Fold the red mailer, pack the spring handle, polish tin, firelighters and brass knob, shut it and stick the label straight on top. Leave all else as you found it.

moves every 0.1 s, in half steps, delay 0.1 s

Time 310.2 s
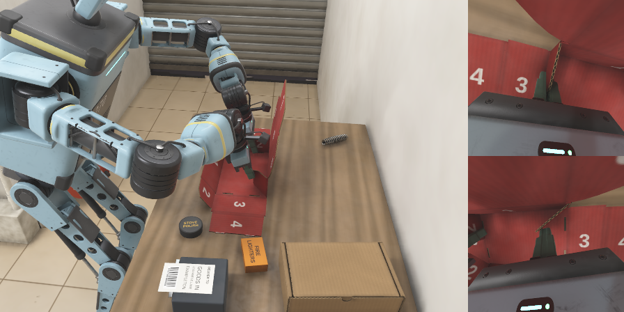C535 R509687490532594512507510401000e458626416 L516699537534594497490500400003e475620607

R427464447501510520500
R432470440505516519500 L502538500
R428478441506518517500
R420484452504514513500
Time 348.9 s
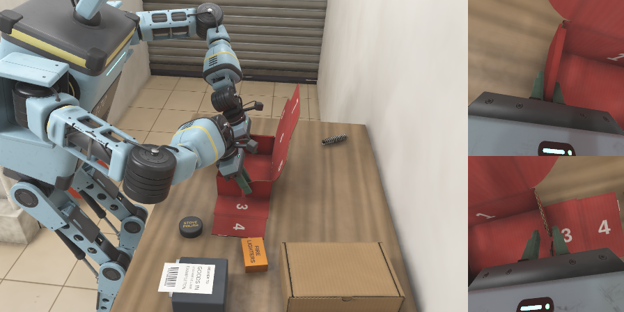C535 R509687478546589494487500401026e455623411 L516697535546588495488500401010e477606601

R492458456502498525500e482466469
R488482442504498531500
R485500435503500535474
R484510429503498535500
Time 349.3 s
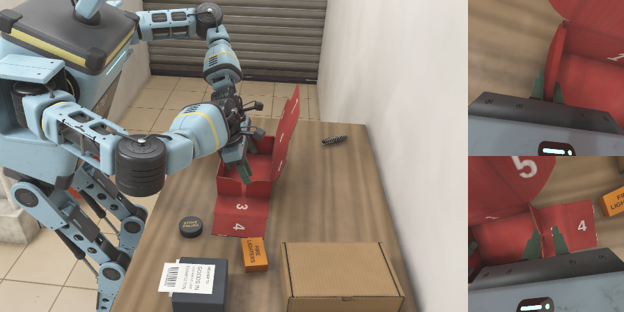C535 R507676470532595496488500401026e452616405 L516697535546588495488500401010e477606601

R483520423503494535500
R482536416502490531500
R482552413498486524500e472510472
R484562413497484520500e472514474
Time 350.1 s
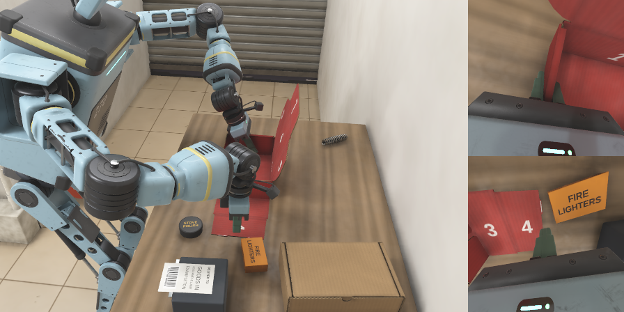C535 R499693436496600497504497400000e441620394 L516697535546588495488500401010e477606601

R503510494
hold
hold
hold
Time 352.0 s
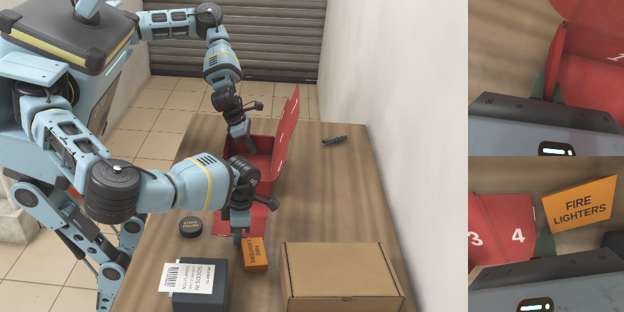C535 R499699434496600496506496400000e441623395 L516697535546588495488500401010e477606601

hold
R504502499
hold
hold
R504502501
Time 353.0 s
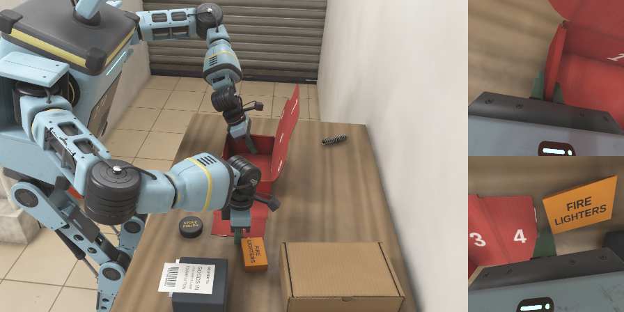C535 R500699435497600497505497400000e441623395 L516697535546588495488500401010e477606601

R503502507
R505504507
R505504505
hold
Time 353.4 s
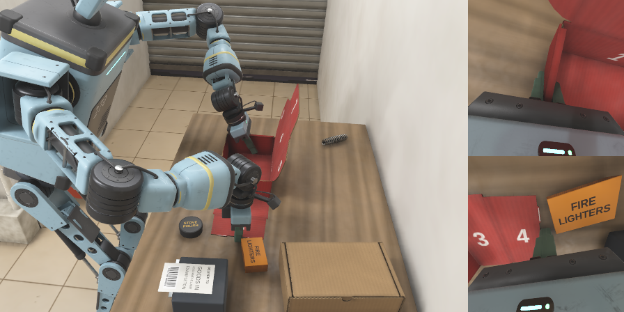C535 R500699436497600497505497400000e442623395 L516697535546588495488500401010e477606601

hold
R503504505
R503506505500500498500
R503506505500500488500
R503504505502500476500
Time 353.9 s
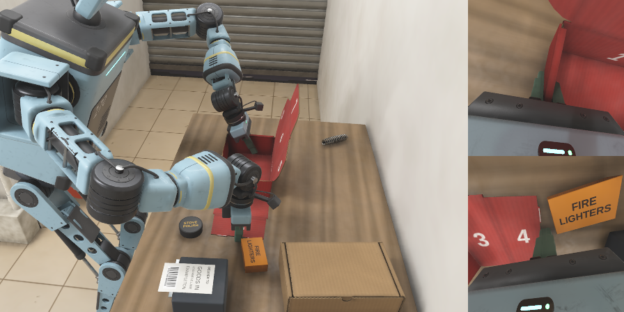C535 R500699437497600496504496400000e442623395 L516697535546588495488500401010e477606601

R505502505502500470500
R505500505502498470500
R505500505502498470500
R503498505502500470500
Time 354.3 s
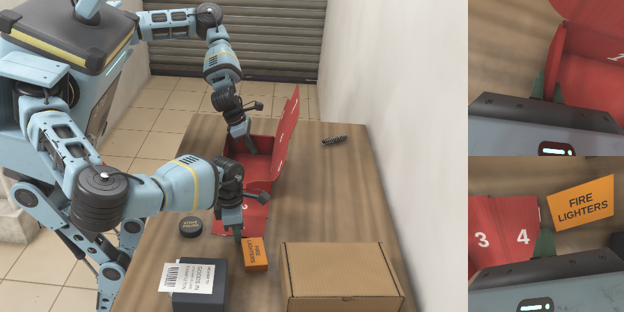C535 R501699437518598496503496400000e435623390 L516697535546589495488500401010e477606601

R503498507502500470500
R503496507504500472500
R503498507503508482500
R501500508501516492500e504500503
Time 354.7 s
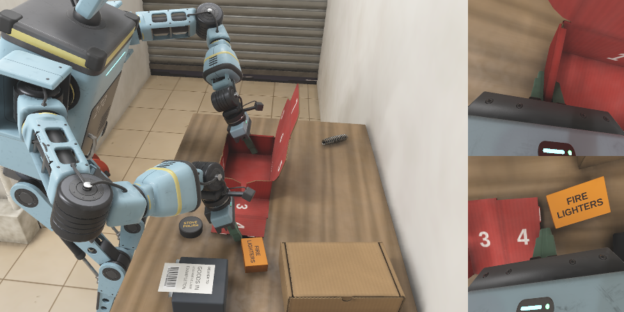C535 R501698437539592497502496400000e428624385 L516697535546589495488500401010e477606601

R501502508502520498500
R501502508502522500500
R501502506502522500500
R501502506502522500500
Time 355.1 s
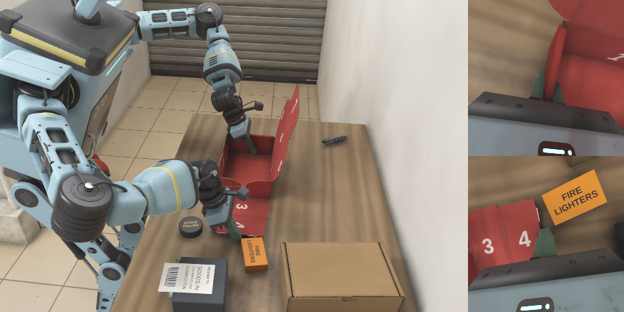C535 R500697437542590491486496401000e429625386 L516697535546588495488500401010e477606601

R501502506502522502500
R501502506506520501500
R503500508518512499500
R503496510529504496500
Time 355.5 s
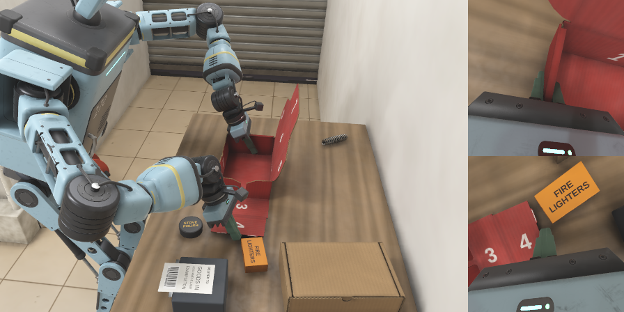C535 R500697437540591485470497405000e431627388 L516697535546588495488500401010e477606601

R504490513531498496500
R504490515527496498500
R504490515522496499500
R506490515522494499500
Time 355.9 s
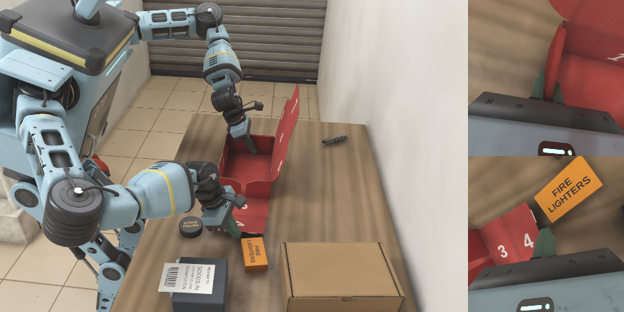C535 R500695437541591502469516406000e425625384 L516697535546588495488500401010e477606602

R507484521528488500500
R508476529532484503500
R510476542532480505500
R511482552529478508500e515496506
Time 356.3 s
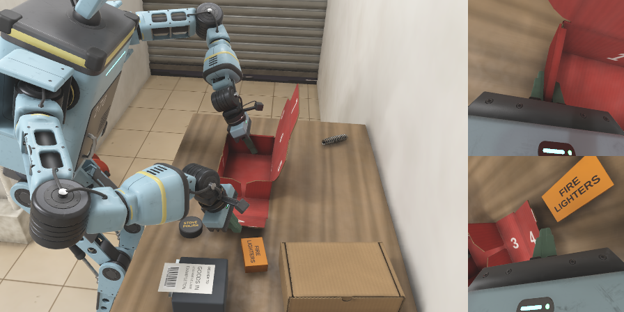C535 R500691440540589522475533409000e421624381 L516697535546588495488500401010e477606602

R512496556525478510500e525502512
R511504550521478511500
R505514537516482513500
R500518528516488513540
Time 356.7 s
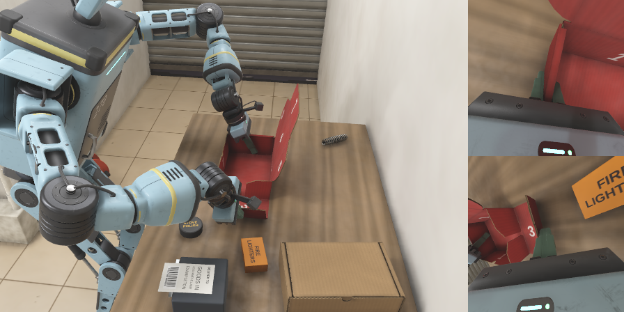C535 R502689450528585544487548413000e425624383 L516697535546588495488500401010e477606601

R496518528517494507540
R497504522520498501540
R496500516520496499536
R496502512520492499500
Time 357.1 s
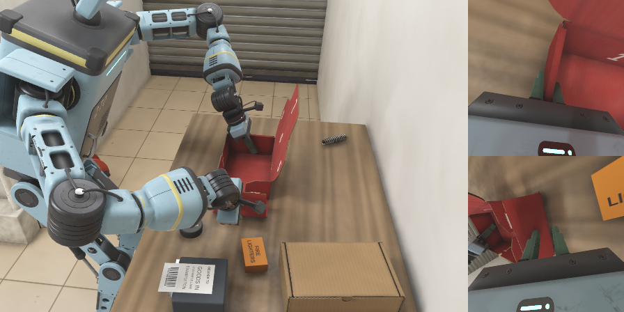C535 R501690455522580556489559420033e426627385 L516697535546588494487500401010e477606602

R496504512518492499500
R496504512516492498500
R499504508510494499500
hold
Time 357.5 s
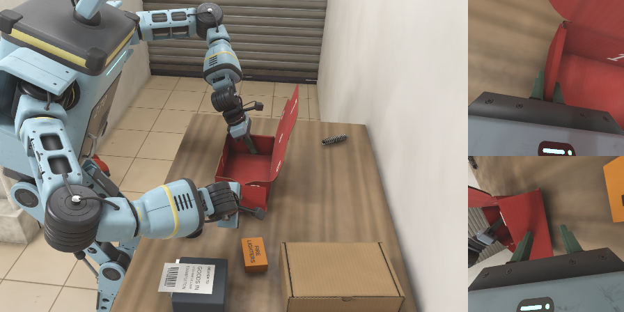C535 R500690457520571567494570428054e424630385 L516697535546588494487500401010e477606602

hold
R494504515510500499500
R488504529518502499500
R493506533520500499500
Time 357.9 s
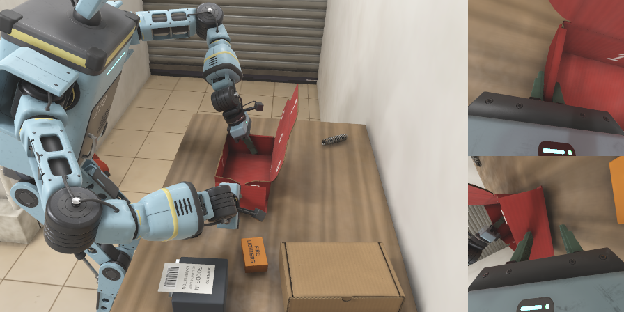C535 R499690459520568571495573432054e423632385 L516697535546588494487500401010e477606602

R501504533519498497500
R506500527514500498500
R507496521510500499504
R505490519e508498503
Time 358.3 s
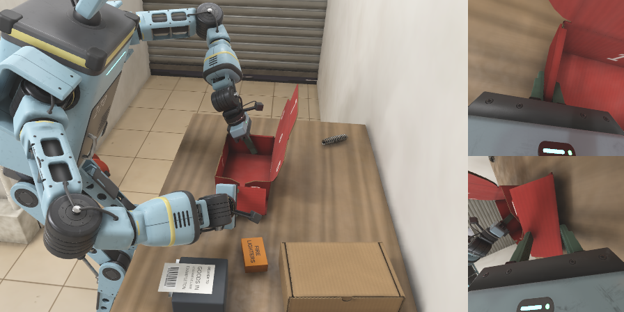C535 R498690465521557579496581442055e422636386 L516697535546588494487500401010e477606602

R505484521502500500505e510490501
R507478521498500500500
R509478522492500501500
R511480522481500503500
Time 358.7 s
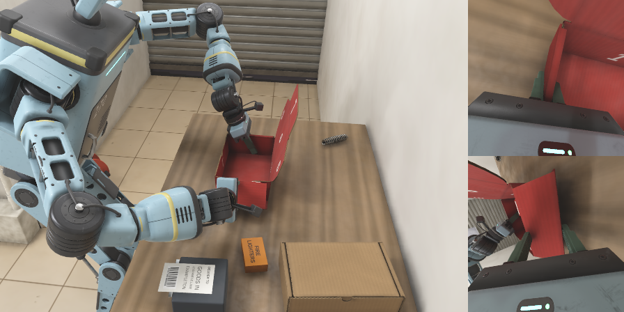C535 R499686469521556580496582443061e424635386 L516697535546588494487500401010e477606602

R513482524473500506500
R516486531467502503500
R517490537464506499500
R517492539462506496497
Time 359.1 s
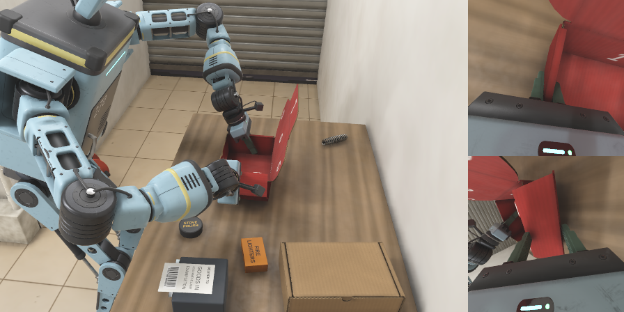C535 R500682474520570568494570429061e432628388 L516697535546588494487500401010e477606602

R517494539462506494500
R519498533463508493500e556470543
R518500527463508491500e554472546
R517504521467508491500e546482545
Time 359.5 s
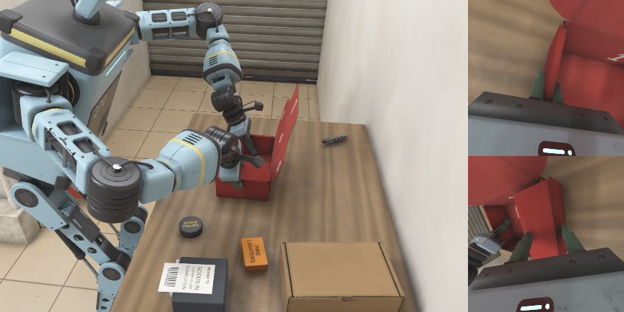C535 R503681482526586545492548413058e443621396 L516697535546588494488500401010e477606602

R514506516475506492500e535486537
R510504512487504494500
hold
hold
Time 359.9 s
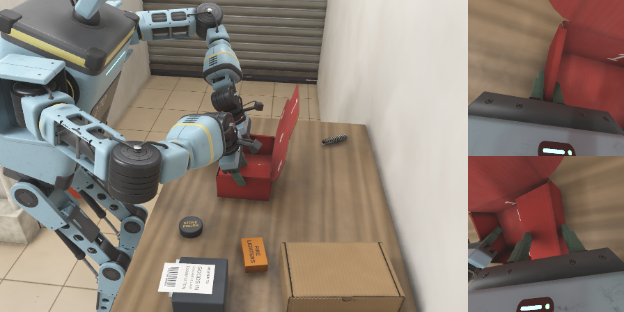C535 R504681484532591526490530405060e451617404 L516697535546588494488500401010e477606602

R507502509502498498500
hold
hold
hold
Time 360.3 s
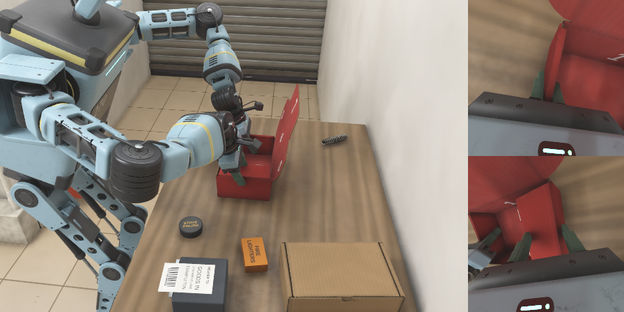C535 R504681484532591525490529405060e451617404 L516697535546588494488500401010e477606602

hold
hold
hold
hold
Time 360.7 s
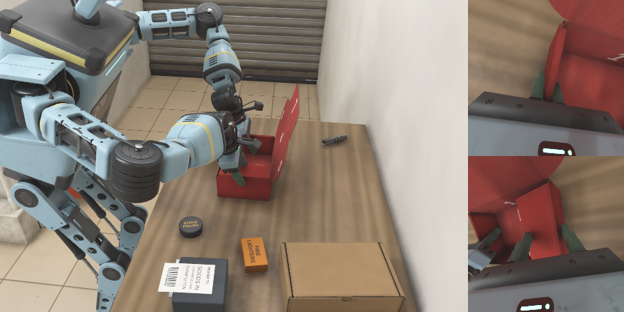C535 R504681484532591525490529405060e451617404 L516697535546588495488500401010e477606602

hold
hold
R516522502495500495497
R523542495483502491500
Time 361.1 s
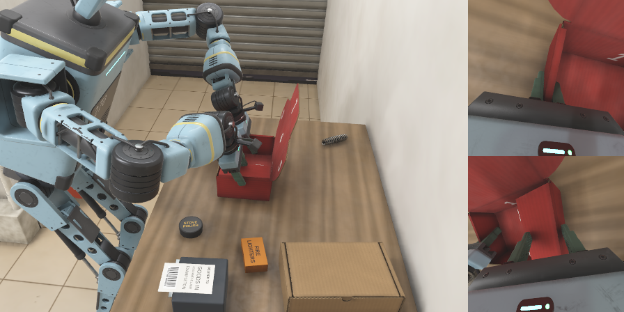C535 R504681484532591525490529405060e451617404 L516697535546588495488500401010e477606602

R525550492476504486494
R522544489472506484487
R520536487472508484500
R518530488476506484490
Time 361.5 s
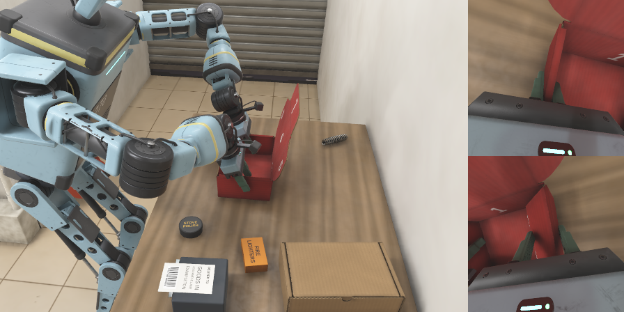C535 R508689482541591507490512401046e455620410 L516697535546588495489500401010e477606601

R514522484484504487490
R508512485493502493490
R505506482496502497485
R503504482
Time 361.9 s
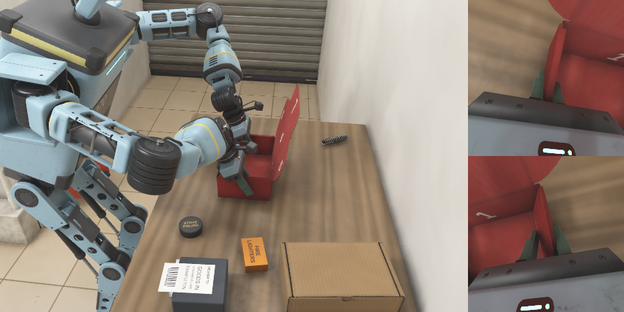C535 R510693480549587494487501401029e457622414 L516697535546588495489500401010e477606601

R504504486
Re499492496
R506504489498502500490
R506502489498502500478
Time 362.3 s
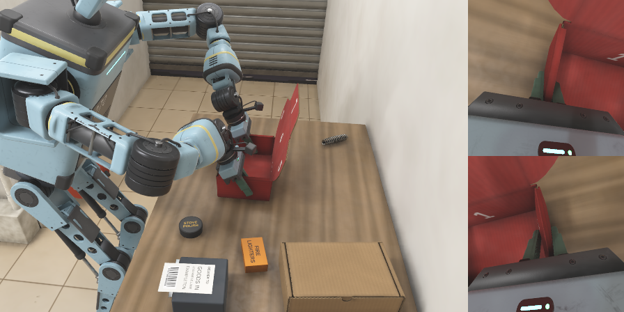C535 R510693479550587495487501401022e457622413 L516697535546588494488500401010e477606601

hold
hold
R506502499
hold
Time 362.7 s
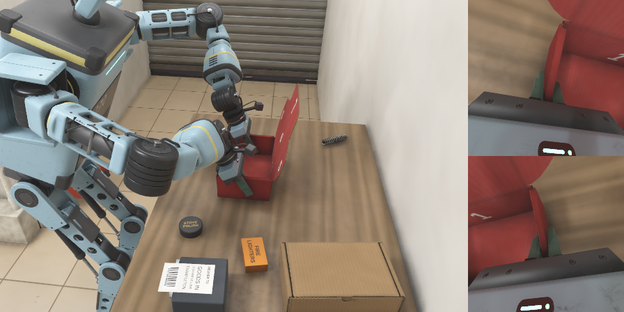C535 R509693478550587494487501401009e456621413 L516697535546588495488500401010e477606601

hold
hold
hold
R506508499500502500507
